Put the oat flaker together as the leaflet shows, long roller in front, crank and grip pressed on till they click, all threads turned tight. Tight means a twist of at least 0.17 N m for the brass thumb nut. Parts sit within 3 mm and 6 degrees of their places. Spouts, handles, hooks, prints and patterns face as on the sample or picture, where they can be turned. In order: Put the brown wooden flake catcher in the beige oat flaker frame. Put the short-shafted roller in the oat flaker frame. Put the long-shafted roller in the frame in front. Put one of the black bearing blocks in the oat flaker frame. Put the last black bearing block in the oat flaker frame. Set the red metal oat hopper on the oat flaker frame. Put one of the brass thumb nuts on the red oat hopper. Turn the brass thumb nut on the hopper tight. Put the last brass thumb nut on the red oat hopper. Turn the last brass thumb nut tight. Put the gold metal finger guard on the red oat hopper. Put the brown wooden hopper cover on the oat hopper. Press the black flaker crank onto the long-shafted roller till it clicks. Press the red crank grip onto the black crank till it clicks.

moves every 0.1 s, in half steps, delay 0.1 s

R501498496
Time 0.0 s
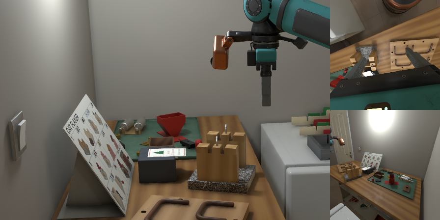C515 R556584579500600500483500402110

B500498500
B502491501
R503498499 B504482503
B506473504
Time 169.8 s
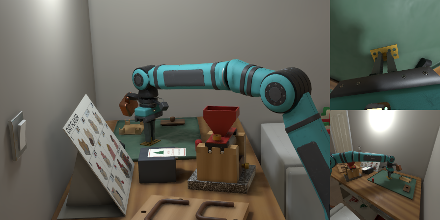C515 R479653726499600500443500418012

hold
hold
R503468499
R504438495
R510412485500506500500
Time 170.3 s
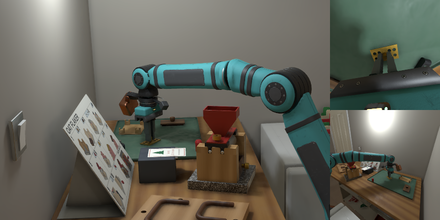C515 R479650726499600500443500418012

R523402470500512500500
R542402448500522500500
R559404427500532500500
R572408410500540500500
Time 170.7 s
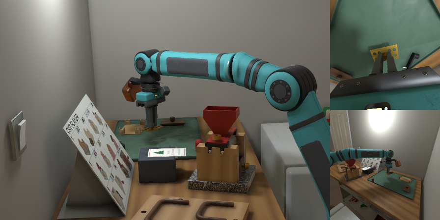C515 R484635720500600500435500424012

R575408403500544500500
R579410400500544500500
R578412397500544500500
R578414396500544500500
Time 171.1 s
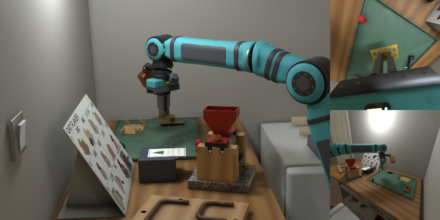C515 R496621704499600501419500442012

R575416392500546500500
R571422386500546500500
R567428380500544500500
R563434374498544499500
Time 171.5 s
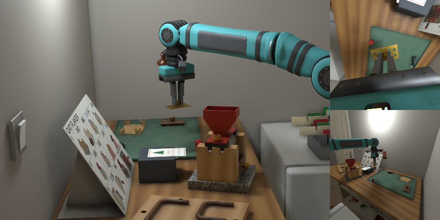C515 R507609687499600501407500464012

R560438371498544499500
R556442370498544499500
R557442368500544500500
R560448367500544500500
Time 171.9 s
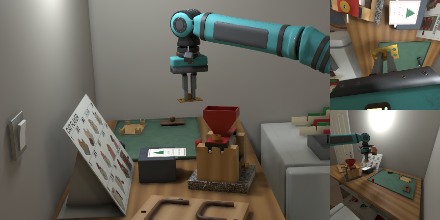C515 R516600666500600501401500488012

R560454365500544500500
R563466364498546499500
R563474364498546499500
R566482363498544499500
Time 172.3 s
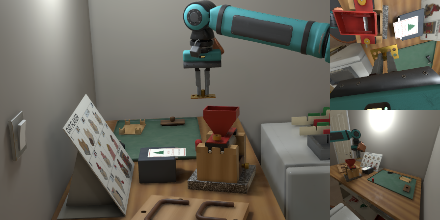C515 R525594645500600501401500514012

R565490369498542499500
R547504405498530499500
R528518447
R511518478
